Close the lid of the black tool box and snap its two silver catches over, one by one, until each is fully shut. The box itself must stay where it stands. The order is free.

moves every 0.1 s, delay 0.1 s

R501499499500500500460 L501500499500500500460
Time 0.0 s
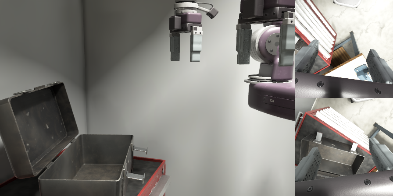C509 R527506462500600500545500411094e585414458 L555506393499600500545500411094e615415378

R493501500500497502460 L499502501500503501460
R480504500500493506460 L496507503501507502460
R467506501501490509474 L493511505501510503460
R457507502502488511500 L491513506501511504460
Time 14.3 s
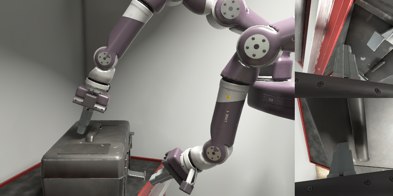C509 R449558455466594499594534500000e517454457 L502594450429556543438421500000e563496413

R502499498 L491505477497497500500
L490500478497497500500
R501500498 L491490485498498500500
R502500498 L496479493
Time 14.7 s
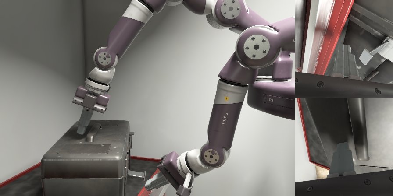C509 R449558454466594499594534500000e517454457 L498594443428557538438421500000e561496410

L501471498500499500500
R503499498 L499466500
R504500498 L492465501500499501500
R504502498 L486471501
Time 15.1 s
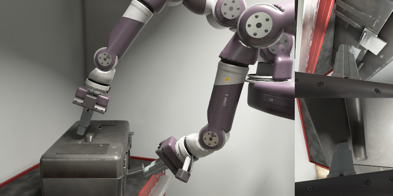C509 R449559454466594499594534500000e517454456 L496582441427557537438422500000e561486408

R504504498 L483479500499499500500
R508506498 L484487500
R511506499 L487492500
R514506499 L491494499
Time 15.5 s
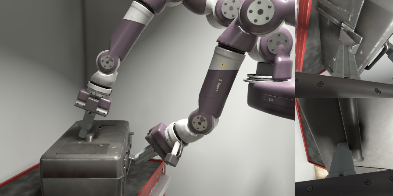C509 R451561453465594499594535500000e517455456 L489575442427558536438422500000e561479407

R515507498 L493495499
R516507497499500498500 L491495500500499501500
R516507496 L488494501
R515508497
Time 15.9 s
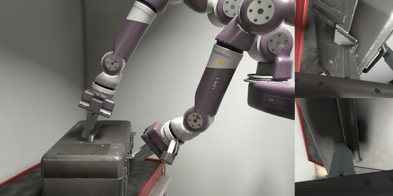C509 R453561453463593498593537501000e518454456 L487574441427559535437423500000e560479406

hold
hold
hold
R507504499 L499497500
R500499500 L507499498
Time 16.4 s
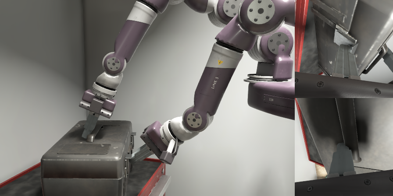C509 R453561453463593498593537500000e518454456 L487574441427560534437423500000e560479406

R494489501 L518499498501501502500
R492476501 L526499499501501500500
R498462500 L529494502501501496500
R505456500 L527489504500500492500
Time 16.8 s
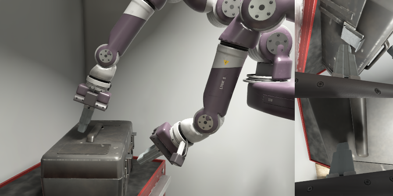C509 R450554453466594498594534500000e518452456 L494574440427559536437422500000e562477407

R506470499 L518491503
R504490499
L501500499500500499500
L499500499
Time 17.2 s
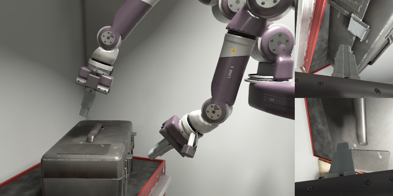C509 R452544453466594498594534500000e523445456 L500571441431563536432426500000e564471408

hold
R504495500501500500540 L504496500500500500540
R511482500501500500540 L513484500500501500540
R517469499500500500540 L521472500500502500540
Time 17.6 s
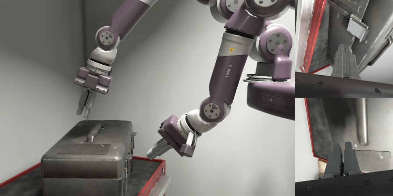C509 R452544453466594499594534500024e523445456 L500570441432564536432427500015e564470408

R520462499500500500521 L524466500500502500530
R519465499500500500500 L523468500500502500500
R512479499 L514480500500502500500
R504492499
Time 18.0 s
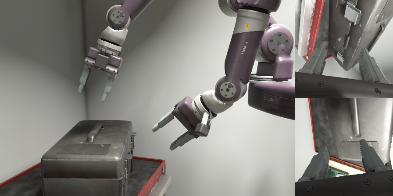C509 R459529453465594499594535500060e533434456 L510557442433564538432427502060e571457407

hold
hold
hold
hold
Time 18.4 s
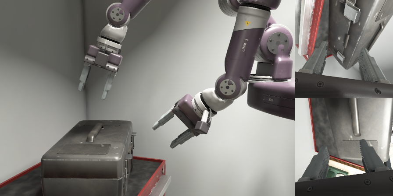C509 R458529453466594499594534500060e534433456 L509557442433564538431427502060e571456406

R505497499 L504497499
L504497499
hold
hold
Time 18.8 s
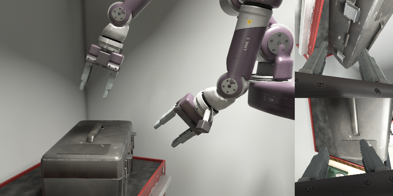C509 R460529453466594499594534500060e534433456 L510556442433564538432427502060e572455406

R501499500
hold
hold
hold
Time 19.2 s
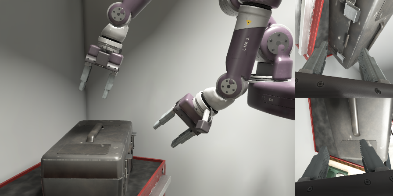C509 R459529453466594499594534500060e534433456 L510556442433564538432427502060e572455406

hold
hold
hold
hold
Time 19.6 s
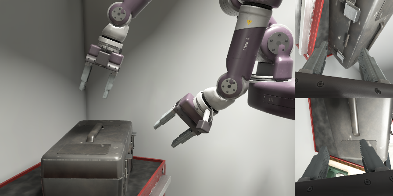C509 R459529453466594499594534500060e534433456 L510556442433564538432427502060e572455406

hold
hold
hold
hold
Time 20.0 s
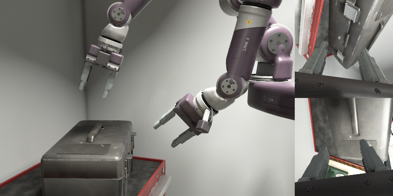C509 R459529453466594499594534500060e534433456 L510556442433564538432427502060e572455406

hold
hold
hold
hold
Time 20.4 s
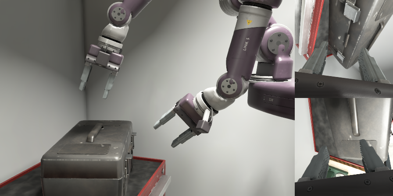C509 R459529453466594499594534500060e534433456 L510556442433564538432427502060e572455406

done
